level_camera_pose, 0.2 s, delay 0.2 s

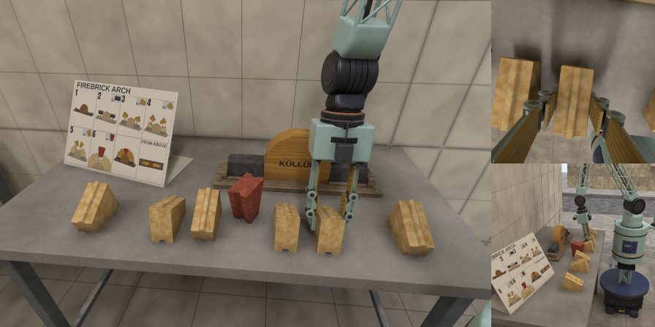R 202 460 479, -2 97 -22, 100 0 -9, 55. Camera 514, 0 53 85, 100 0 0
R551615370498597478600500491055

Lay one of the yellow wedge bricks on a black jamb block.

R551613371499598478600500495041
